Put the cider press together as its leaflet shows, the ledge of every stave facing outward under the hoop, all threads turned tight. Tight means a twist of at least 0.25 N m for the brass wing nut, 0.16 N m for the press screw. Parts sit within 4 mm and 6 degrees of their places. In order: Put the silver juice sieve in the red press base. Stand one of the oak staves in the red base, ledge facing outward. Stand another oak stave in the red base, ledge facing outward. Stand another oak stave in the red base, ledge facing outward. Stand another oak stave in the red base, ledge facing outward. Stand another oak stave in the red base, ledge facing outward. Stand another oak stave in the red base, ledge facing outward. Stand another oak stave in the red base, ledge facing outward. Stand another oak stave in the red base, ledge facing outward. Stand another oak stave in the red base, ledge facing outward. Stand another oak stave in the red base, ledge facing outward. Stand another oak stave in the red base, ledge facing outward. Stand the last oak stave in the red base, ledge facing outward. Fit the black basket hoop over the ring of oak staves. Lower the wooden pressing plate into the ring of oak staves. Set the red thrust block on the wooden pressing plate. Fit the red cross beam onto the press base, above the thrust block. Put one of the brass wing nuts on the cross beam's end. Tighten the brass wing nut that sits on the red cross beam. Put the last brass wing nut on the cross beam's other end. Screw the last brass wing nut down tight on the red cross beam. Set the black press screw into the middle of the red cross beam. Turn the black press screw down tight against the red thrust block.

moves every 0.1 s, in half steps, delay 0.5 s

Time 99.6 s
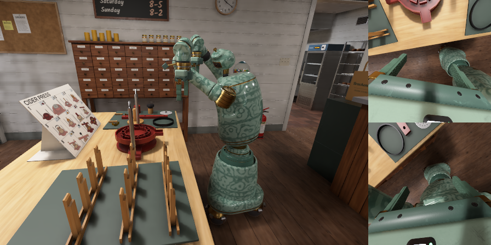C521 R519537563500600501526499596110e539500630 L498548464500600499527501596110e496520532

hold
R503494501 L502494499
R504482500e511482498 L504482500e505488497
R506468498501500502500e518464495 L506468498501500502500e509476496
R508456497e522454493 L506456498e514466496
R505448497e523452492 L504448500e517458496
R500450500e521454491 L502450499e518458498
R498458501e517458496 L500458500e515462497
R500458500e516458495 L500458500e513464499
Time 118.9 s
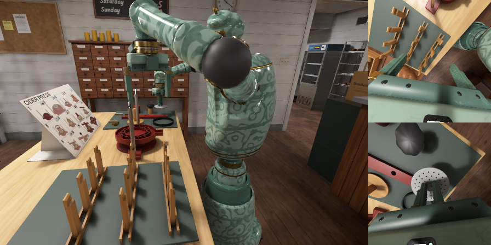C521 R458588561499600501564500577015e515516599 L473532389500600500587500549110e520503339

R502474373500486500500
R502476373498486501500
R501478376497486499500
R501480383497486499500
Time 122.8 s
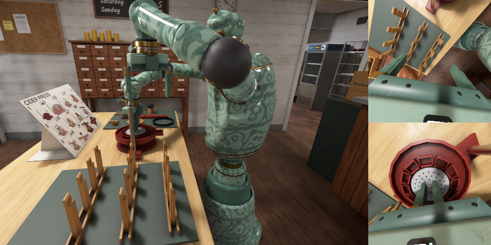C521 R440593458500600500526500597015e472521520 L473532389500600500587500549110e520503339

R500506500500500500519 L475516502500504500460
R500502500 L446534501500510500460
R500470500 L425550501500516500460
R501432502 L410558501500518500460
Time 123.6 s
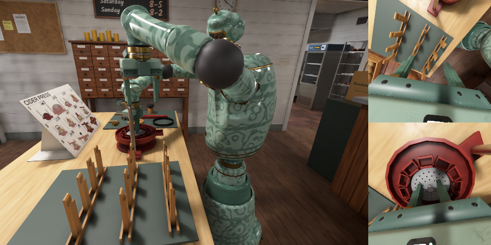C521 R439590457500600500526500597034e472520520 L460540389501600500591499542051e514504342

R514412548500506500500 L406564501499518503500
R524436585500510500500 L413566501499516503500
R530466609502512499500 L443562503499512503500
R533490622502514499500 L473554503
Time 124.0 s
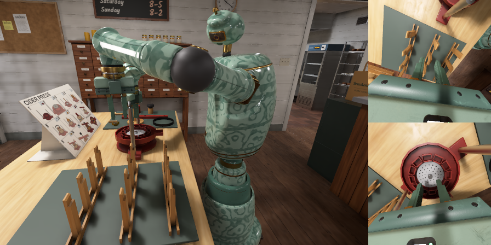C521 R440570458500600500526500597034e474507521 L442552389501600500595499531026e501508349

R535498625502516499500 L490532499
R536500627501516497500
R536502627501514497500
R534502628502514499500
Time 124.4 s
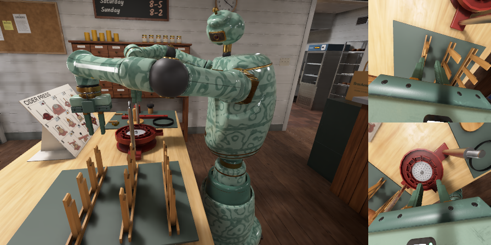C521 R444556474499600500532501595034e478497539 L425567390501600500598499519026e490514359

R534502628502516499500
R536500627502516499500
R536502627502516499500
R534502623502514499500
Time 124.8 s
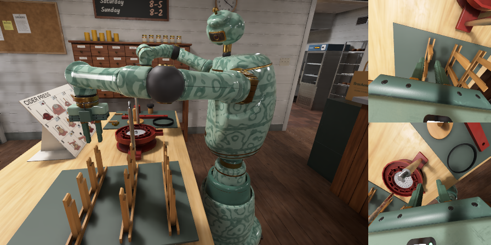C521 R452556505499600499544501590034e487496565 L423571390500600500598500519026e489516359

R529502605502512499500
R522502579501510497500
R513502542
R504500514
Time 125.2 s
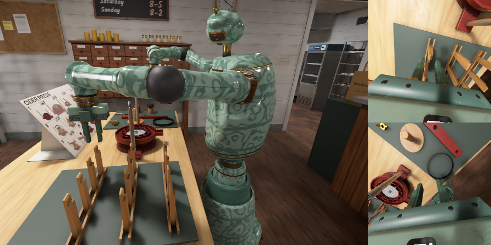C521 R459555529499600499553501585034e504499587 L423571390500600500598500519026e489516359

hold
hold
L501518502
L501538502
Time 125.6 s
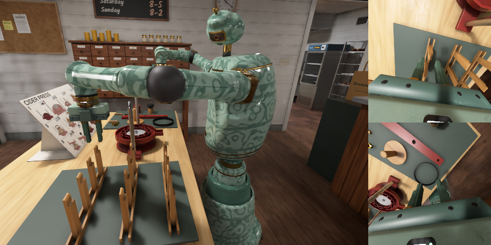C521 R464556546499600499559501581034e516504597 L423571390500600500598500519026e489516359

L501544502
L500536500
L502520499
hold
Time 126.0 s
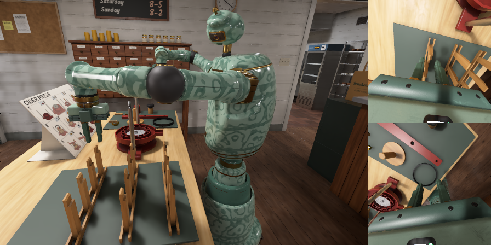C521 R464556546500600500559500581034e516504597 L423573390500600500598500519026e489517359

hold
L500498500501500502474
hold
hold
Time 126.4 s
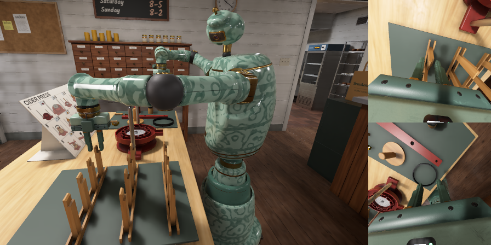C521 R464556546500600500559500581034e516504597 L423581390500600500598500519026e489521359

L501500502
hold
hold
L501466502
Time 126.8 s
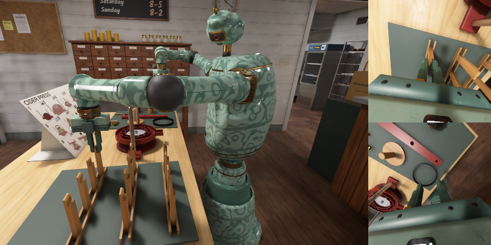C521 R464556546500600500559500581034e516504597 L423581390500600501598500519006e489521359

L500432504500508500500e500460504
L505422523500536500500e498452511
L509432544499566498500e494452520
L510448556499586498500e488460526
L511464565500596500500
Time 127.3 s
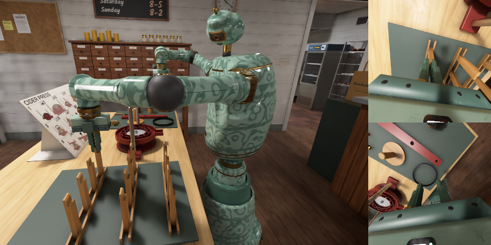C521 R464556546500600500559500581034e516504597 L423580390500600500598500519006e489520359

L511482569500600500500
L510490572502602499500
L511496573502602499500
L514498574500602500500
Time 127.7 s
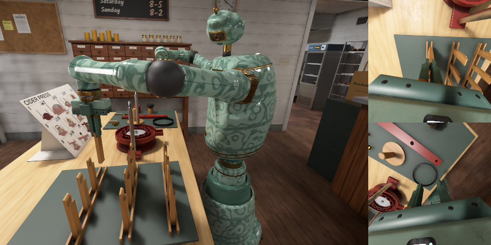C521 R464555546500600500559500581034e516503597 L424564397500600500599500483006e488509363

L514498574500602500500
L513498575502602499500
L511498573503600501500
L511498573501600502500
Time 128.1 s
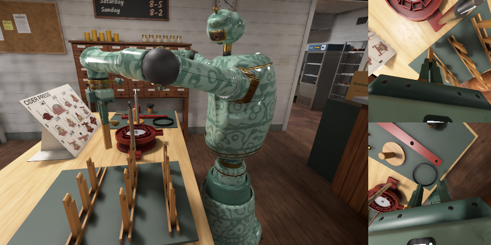C521 R464556546500600500559500581034e516503597 L427561412500600500559500419006e484506370

L513498575500602500500
L513500575502602499500
L509500573502600499500
L504502566500596500500
